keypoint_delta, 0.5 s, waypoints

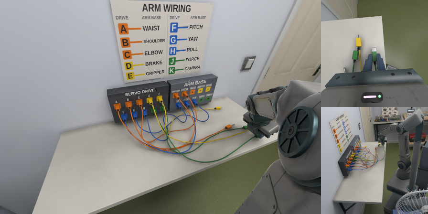R 444 431 392, 47 87 17, 35 0 -94, 13. Base. Head 6 36. Camera 463, 0 58 81, 100 0 0

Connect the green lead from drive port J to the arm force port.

R496467502499500499497500512 B500500500
